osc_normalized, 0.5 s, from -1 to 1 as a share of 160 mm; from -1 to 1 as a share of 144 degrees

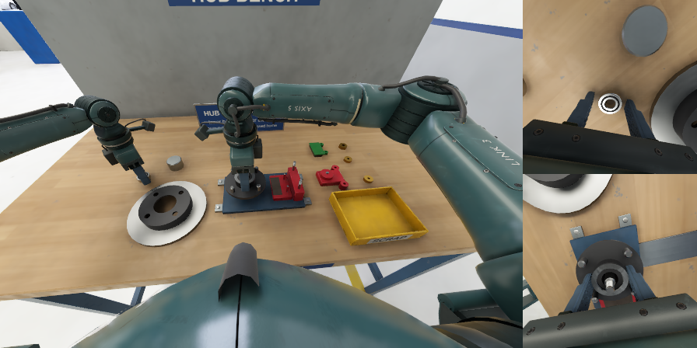R 428 9 69, 1 0 -100, 100 1 1, 54. L 517 329 15, -1 0 -100, -81 -59 0, 52. Base. Head -5 46. Camera 111 -7 409, 69 -6 -72, -9 -100 0

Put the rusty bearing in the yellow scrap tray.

[-0.004, -0.003, 0.353, 0.000, 0.002, 0.000, 0.20, -0.092, -0.345, 0.313, 0.000, 0.000, 0.000, -0.29, 0.000, 0.000, 0.000, 0.000, 0.000]
